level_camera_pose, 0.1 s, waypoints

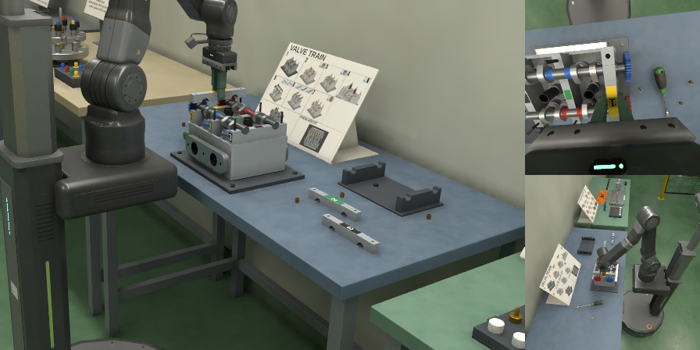R -96 506 1921, 1 100 0, -57 1 82, 18. Base. Camera 695, 2 36 93, 100 -5 0
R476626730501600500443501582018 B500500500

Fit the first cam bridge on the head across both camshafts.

R476630730500600500445500583000
